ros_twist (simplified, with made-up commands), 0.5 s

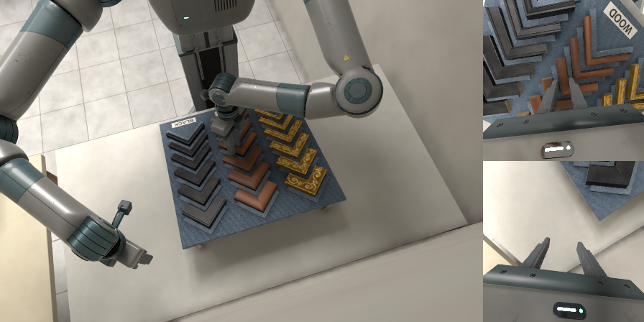R 641 -370 178, 0 0 -100, 71 71 0, 70. L 379 -22 99, 21 0 -98, -69 71 -15, 28. Base. Camera 818 -104 1086, -36 9 -93, 28 96 -2

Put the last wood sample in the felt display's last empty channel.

right_twist: {linear: {x: 0.000, y: 0.001, z: 0.000}, angular: {x: 0.00, y: 0.00, z: 0.00}}
right_gripper: {position: 0.070}
left_twist: {linear: {x: 0.088, y: 0.168, z: 0.113}, angular: {x: 0.00, y: 0.00, z: 0.00}}
left_gripper: {position: 0.068}
cmd_vel: {linear: {x: 0.000, y: 0.000}, angular: {z: 0.000}}
